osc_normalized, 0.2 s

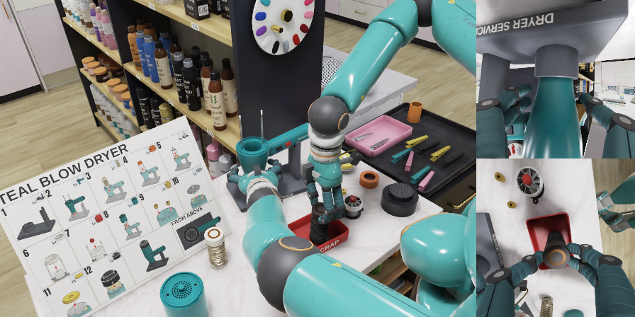R 366 -219 103, 1 1 -100, -75 66 0, 32, tips 0 -25 145, 12 24 146, -12 24 146. L 571 -312 85, 50 -80 -34, 85 53 1, 74, tips 0 46 145, 12 -45 147, -12 -45 147. Base. Camera 197 410 735, 40 -69 -60, -89 -45 -8

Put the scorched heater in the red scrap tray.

[0.000, 0.001, -0.035, 0.000, 0.000, 0.000, 0.74, 0.000, 0.000, 0.000, 0.000, 0.000, 0.000, 0.000, 0.000, 0.000, 0.000, 0.000, 0.000, 0.000, 0.000, 0.000, -0.18, 0.000, 0.000, 0.000, 0.000, 0.000, 0.000, 0.000, 0.000, 0.000, 0.000, 0.000, 0.000]
